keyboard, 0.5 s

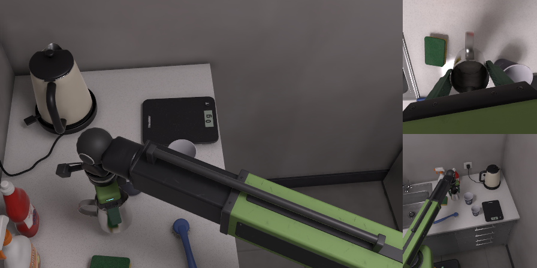R -198 1115 553, 0 100 0, -32 0 95, 75. Camera 1258, 1 83 56, 100 -1 0

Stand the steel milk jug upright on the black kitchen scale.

> r50 x10
